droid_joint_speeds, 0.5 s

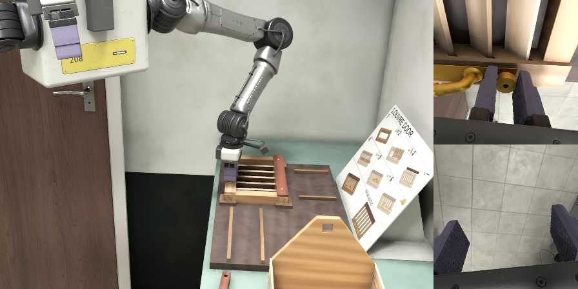R joints 117 50 -91 102 -73 98 -15, 503 -251 631, 13 6 -99, 93 -36 10, 94. L joints 41 75 -107 124 32 -51 -64, 200 365 85, 0 0 -100, 67 -74 0, 21. Torso joints 526. Base. Camera 1348 -591 840, -72 56 -40, 61 79 2

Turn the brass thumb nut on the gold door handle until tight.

[0.00, 0.00, 0.00, 0.00, 0.00, 0.00, 0.00, 0.00, 0.34, -0.04, -0.39, 0.01, -0.04, 0.04, -1.83, 0.86, -0.002, 0.000, 0.000, 0.000]
